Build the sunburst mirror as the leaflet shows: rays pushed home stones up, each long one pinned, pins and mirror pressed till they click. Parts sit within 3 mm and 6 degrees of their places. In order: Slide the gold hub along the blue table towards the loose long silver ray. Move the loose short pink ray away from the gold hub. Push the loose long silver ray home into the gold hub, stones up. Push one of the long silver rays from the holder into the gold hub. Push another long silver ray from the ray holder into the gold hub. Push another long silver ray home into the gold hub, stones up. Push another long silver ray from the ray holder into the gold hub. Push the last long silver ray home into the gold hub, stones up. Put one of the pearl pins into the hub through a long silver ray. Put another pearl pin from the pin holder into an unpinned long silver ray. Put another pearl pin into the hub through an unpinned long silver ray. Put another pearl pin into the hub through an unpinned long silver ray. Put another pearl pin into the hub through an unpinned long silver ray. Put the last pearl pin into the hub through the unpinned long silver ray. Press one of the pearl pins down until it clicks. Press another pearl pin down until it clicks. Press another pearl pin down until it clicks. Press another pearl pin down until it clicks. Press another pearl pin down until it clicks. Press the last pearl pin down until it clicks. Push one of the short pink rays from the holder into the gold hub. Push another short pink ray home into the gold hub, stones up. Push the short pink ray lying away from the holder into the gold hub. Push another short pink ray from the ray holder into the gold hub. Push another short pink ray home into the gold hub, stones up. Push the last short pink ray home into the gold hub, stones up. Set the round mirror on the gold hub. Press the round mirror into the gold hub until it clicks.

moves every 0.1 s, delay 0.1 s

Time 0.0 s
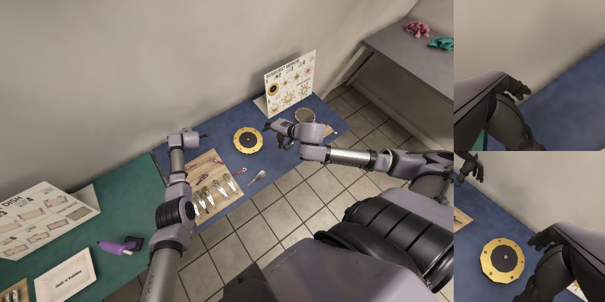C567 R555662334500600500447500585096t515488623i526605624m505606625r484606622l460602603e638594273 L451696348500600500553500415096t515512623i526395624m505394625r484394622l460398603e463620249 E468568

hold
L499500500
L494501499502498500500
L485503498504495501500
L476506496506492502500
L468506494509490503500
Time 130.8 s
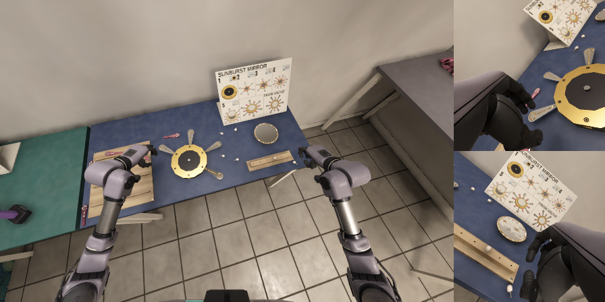C566 R586663315496599513473486595004t515533608i522560610m505543574r489540566l473538560e603640207 L412663312504599514476514404034t515478624i523429625m505429625r489460566l473462559e398640204 E500566

L493502497499504500500
L484504493499509500500
L472506488498515501500
L464509484498520501500
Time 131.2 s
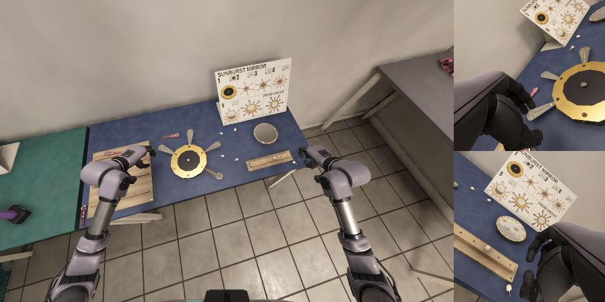C566 R586663315496599513473486595004t515533608i522560610m505543574r489540566l473538560e603639207 L408664310504599512470513406034t515478624i523429625m505429625r489460566l473462559e391635202 E500566

L462509484498522501500
L462509484497521501500
L463509484497521501500
L463508484498521501500
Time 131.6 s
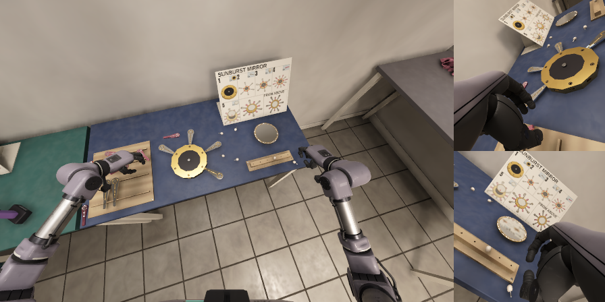C566 R586663315496599513473486595004t515533608i522560610m505543574r489540566l473538560e603639207 L393668303505600507442509419034t515478624i523429625m505429625r489460566l473462559e370611201 E500566

L462508483498522502500
L458510481498525503500
L454511480498527503500
L454511479498528503500
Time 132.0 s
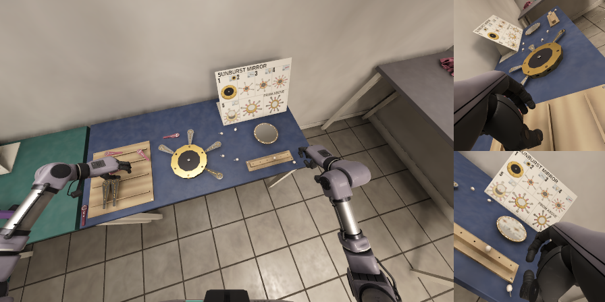C566 R586663315496599513473486595004t515533608i522560610m505543574r489540566l473538560e603640207 L375672295503600503418504443034t515478624i523429625m505429625r489460566l473462559e366604205 E500566

L464510482498523502500
L476507488498515502500
L488505494498508502500
hold
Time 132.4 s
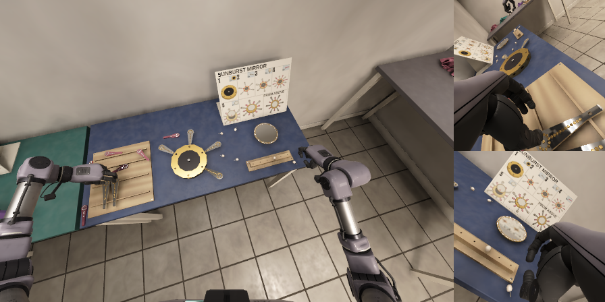C566 R586663315496599513473486595004t515533608i522560610m505543574r489540566l473538560e603640207 L359676287501600501404501472034t515478624i523429625m505429625r489460566l473462559e370609214 E500566

hold
hold
L500500500500500500500
hold
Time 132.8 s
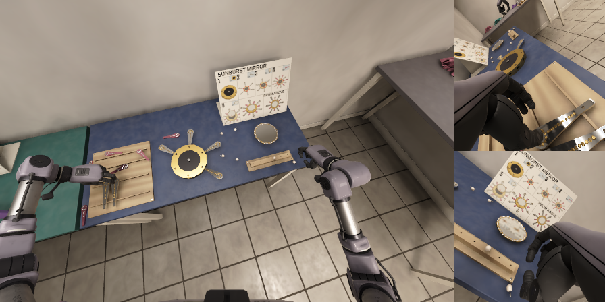C566 R586663315496599513473486595004t515533608i522560610m505543574r489540566l473538560e603640207 L358676287500600500403500475034t515478624i523429625m505429625r489460566l473462559e370610215 E500566

L501503497t500497500i500502500m500503500
L502508493m500501500
L502514487t500500501
L503521481t501500500
L503523481t501495499i500503499m500503499r500500499l500500499
